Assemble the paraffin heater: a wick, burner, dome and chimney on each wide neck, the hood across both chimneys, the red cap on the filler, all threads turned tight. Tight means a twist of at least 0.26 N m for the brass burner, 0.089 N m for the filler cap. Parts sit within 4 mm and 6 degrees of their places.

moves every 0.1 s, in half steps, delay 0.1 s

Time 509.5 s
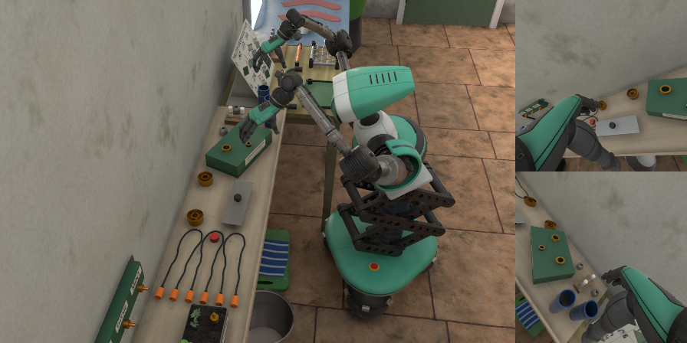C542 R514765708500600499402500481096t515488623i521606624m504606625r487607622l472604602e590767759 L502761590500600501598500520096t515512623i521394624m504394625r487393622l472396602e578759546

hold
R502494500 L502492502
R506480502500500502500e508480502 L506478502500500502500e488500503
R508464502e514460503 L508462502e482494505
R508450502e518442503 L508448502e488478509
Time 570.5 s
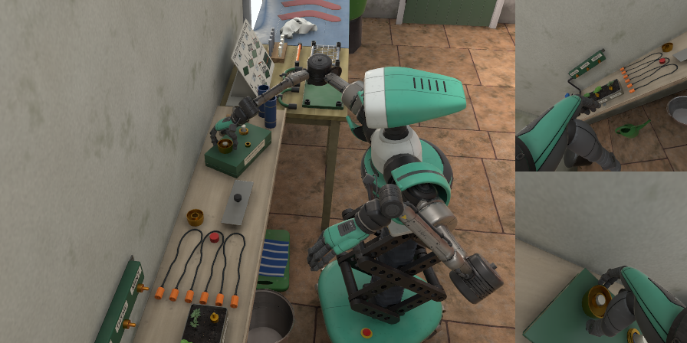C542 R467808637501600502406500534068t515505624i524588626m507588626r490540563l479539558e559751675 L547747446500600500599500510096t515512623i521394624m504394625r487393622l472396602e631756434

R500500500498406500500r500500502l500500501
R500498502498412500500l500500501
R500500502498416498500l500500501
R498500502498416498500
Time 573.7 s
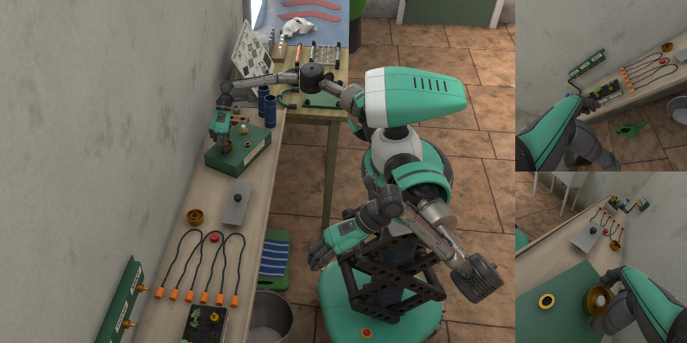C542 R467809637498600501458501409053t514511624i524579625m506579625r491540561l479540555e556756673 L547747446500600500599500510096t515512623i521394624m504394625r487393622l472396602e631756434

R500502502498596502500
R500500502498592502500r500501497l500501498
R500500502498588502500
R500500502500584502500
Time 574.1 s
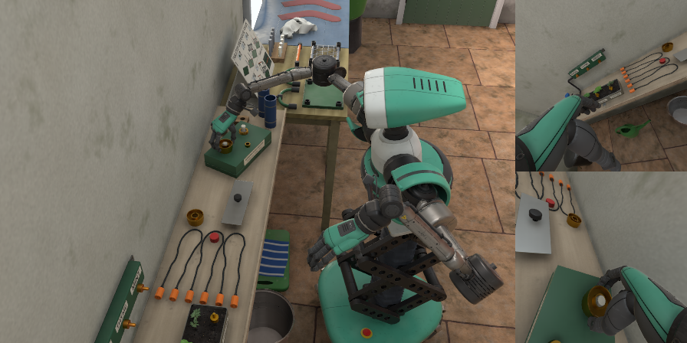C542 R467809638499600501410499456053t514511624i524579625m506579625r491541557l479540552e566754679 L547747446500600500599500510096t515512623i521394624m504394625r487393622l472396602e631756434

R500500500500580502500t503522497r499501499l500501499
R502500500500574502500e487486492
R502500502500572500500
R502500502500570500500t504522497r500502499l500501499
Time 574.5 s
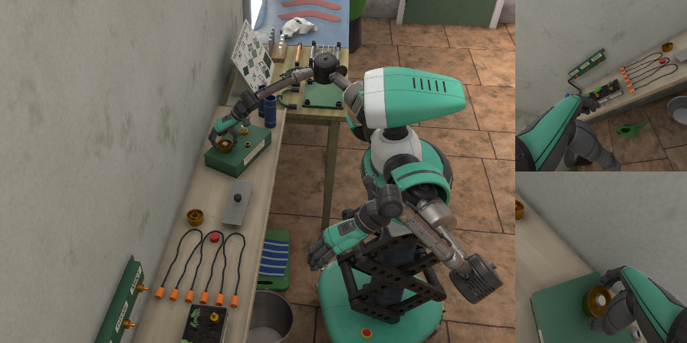C542 R467809638499600501400499510053t514511624i524579625m507579625r490541557l478541551e565751678 L547747446500600500599500510096t515512623i521394624m504394625r487393622l472396602e631756434

R502500502502570502500
R502500502502570502500
R502500502502572500500e453486463
R502502500502572500500
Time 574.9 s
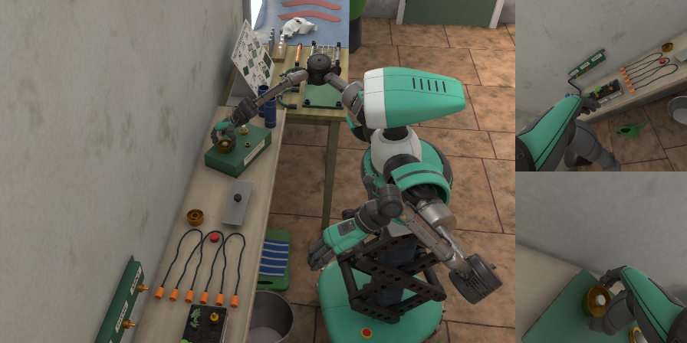C542 R467809638500600501419499558053t516511624i524579625m507579625r490543556l478542551e557749672 L547747446500600500599500510096t515512623i521394624m504394625r487393622l472396602e631756434

R502502500502570500500
R502502500502568500500e453488451
R502502502502570500500
R502502502502570500500
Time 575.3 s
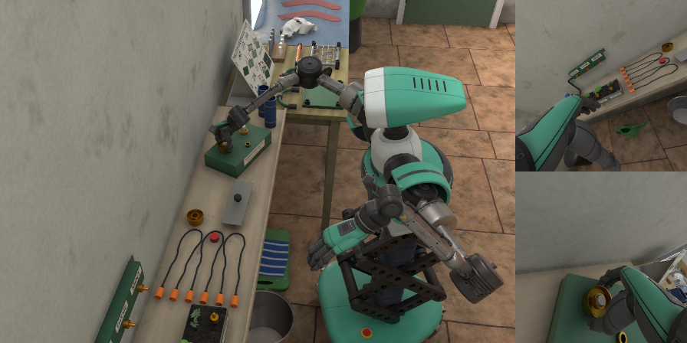C542 R467809638501600501452499588053t514511624i525579625m507579625r490543556l478542551e549747665 L547747446500600500599500510096t515512623i521394624m504394625r487393622l472396602e631756434

R502498500500494500500 L502498500
Rt507523497
L503496504
Rt499523496i498488498m500489497
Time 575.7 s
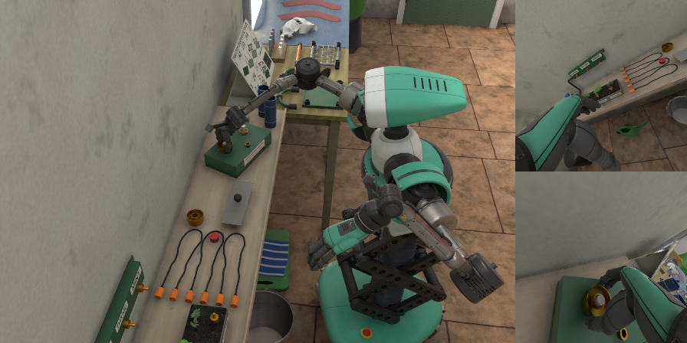C542 R467809638501600501456500590052t519511624i524579625m506578625r490543556l478542551e547748663 L547746446500600500599500510096t515512623i521394624m504394625r487393622l472396602e631756434

hold
Rt498525496i498487498m500488497
R500500498500508500500t499531494i498483497m500485496
R500502500500520500500t499532493i499482497m500484495e487496484
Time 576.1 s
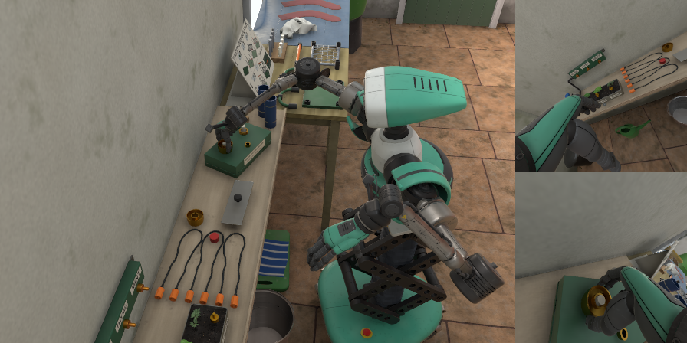C542 R467809638501600501457500590052t518511624i523579625m506578626r490543556l478542551e547748663 L547747446500600500599500510096t515512623i521394624m504394625r487393622l472396602e631756434

R500504500502526502500
R500504500502528500500
R502502500500528500500
R502502502500528500500t507532494m499482495
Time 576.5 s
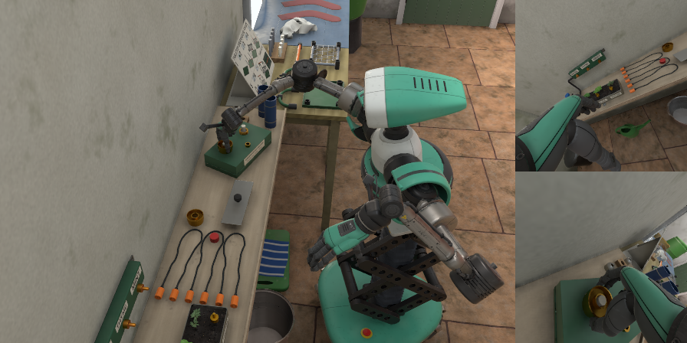C542 R467809638501600501474500597052t510512624i525578625m507579625r490543556l478542551e544748659 L547747445500600500599500510096t515512623i521394624m504394625r487393622l472396602e631756434

R504502501500524500500t510531494
R502498500500490500500t512532494
hold
Rt512532493i497484497
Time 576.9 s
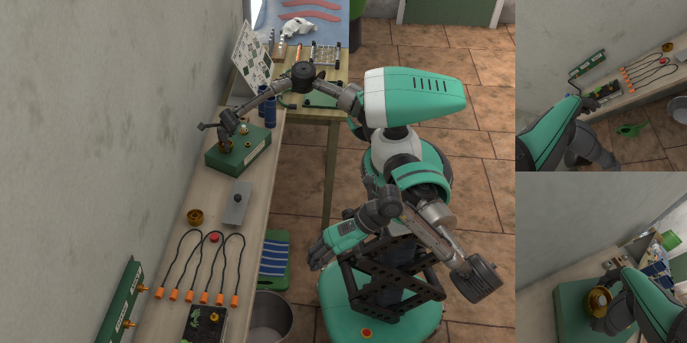C542 R467809638501600501476500597052t512511624i525578625m506579626r490543556l478542551e543748658 L547747446500600500599500510096t515512623i521394624m504394625r487393622l472396602e631756434

hold
hold
R500500500500512500500
R500502500500518500500
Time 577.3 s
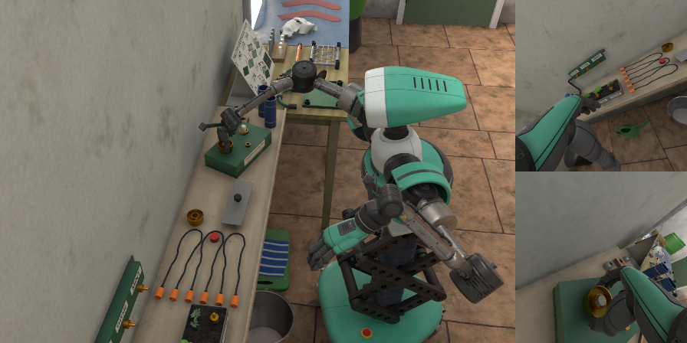C542 R467809638501600501476500597052t513511624i524578625m506579626r490543556l478542551e544748659 L547747446500600500599500510096t515512623i521394624m504394625r487393622l472396602e631756434

R500502500500514500500
R500502500500508500500t512533493
hold
hold
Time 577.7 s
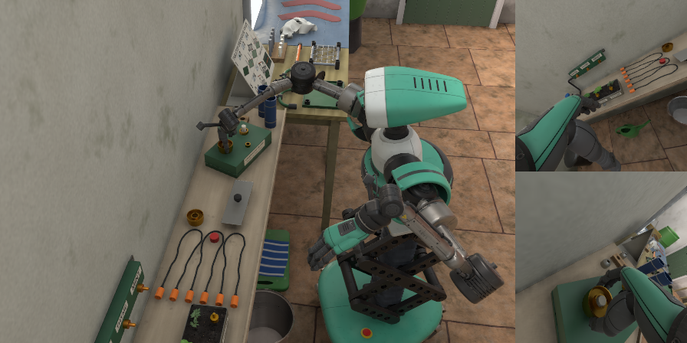C542 R467809638501600501484500599052t512511624i524578625m506579625r490543556l478542551e542749657 L547747446500600500599500510096t515512623i521394624m504394625r487393622l472396602e631756434

R500498500500498500500t506517498i498492499m500491498
R500496500500496500500t499500500i500499500m500499500
R500496500500498500500t499499500i500501500m500501500
Rt500499500i500502500m500502500
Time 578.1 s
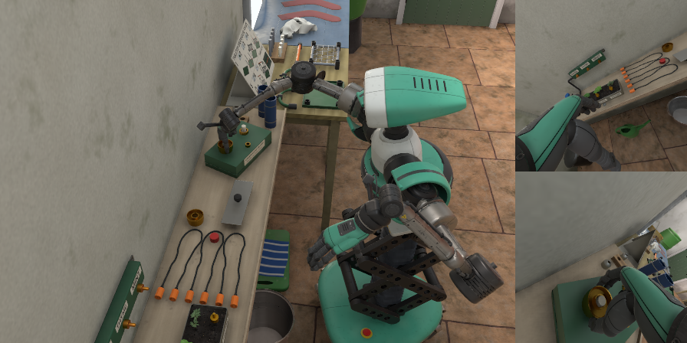C542 R467809638501600500481500598055t512509624i524579625m507579626r490543556l478542551e543748658 L547747446500600500599500510096t515512623i521394624m504394625r487393622l472396602e631756434

Rt500499500i500502500m500502500
Rt500498500i500503500m500503500
Rt502494500i500507500m500507500r500499504l500498503
R500500500i500509500m500508500
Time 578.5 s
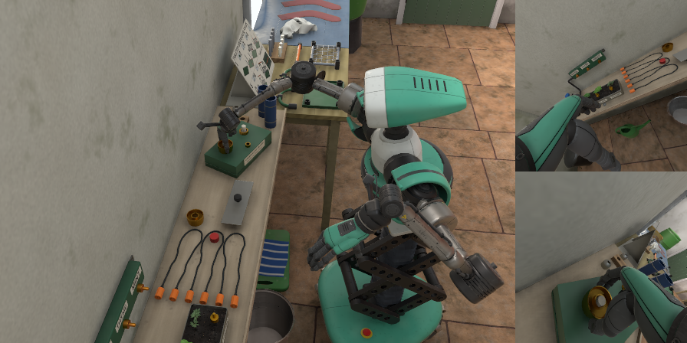C542 R467809638501600501481500598060t511507624i524582625m506583626r490543556l478542551e543748657 L547747446500600500599500510096t515512623i521394624m504394625r487393622l472396602e631756434

Rt503497500i499507500r500498507l501498506
Rl500500504
R500496500r500500503l500500502
R500484500r500500502l500500502
